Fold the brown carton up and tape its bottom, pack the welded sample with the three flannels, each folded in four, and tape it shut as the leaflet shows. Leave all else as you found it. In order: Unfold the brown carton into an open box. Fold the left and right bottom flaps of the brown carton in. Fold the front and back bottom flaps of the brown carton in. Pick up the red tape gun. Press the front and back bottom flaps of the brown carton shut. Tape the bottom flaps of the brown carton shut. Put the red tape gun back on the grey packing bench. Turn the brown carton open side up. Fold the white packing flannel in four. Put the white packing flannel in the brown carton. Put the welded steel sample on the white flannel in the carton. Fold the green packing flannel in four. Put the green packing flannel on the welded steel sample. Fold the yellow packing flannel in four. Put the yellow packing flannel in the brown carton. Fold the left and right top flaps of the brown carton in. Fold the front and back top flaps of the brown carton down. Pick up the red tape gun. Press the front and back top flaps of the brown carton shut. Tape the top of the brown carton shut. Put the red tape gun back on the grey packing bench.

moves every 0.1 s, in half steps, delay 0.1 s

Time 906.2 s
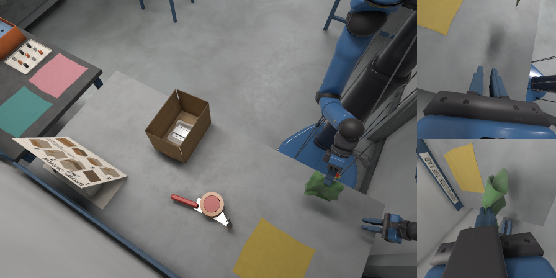C565 R599752317483580442549558565004e618752415 L642790285441577525539499592019e703747346

R500454500e500456500 L500454500e500456500
R501448503e499458494 L501448503e500458500
R501450503e500460496 L502452501e500460500
R500460500e500460500 L500462500e500462500
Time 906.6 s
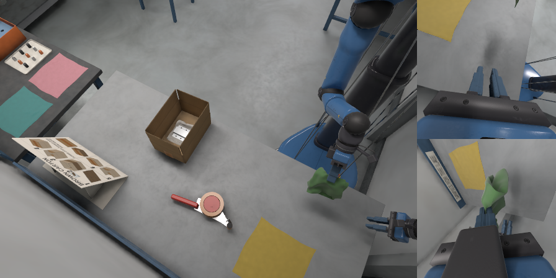C565 R599741317483580442549558565004e618744414 L642779285441577525539500592019e703739346

R500468500e500462504 L500466500e500460500
R500478500e501466510 L500476500e500464500
hold
hold
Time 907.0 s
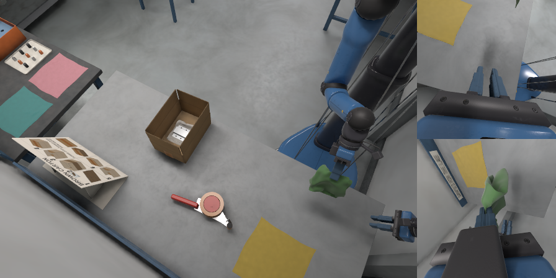C565 R599735317483580442549558565004e618735415 L642773285441577525539499592019e703730346

hold
hold
hold
hold
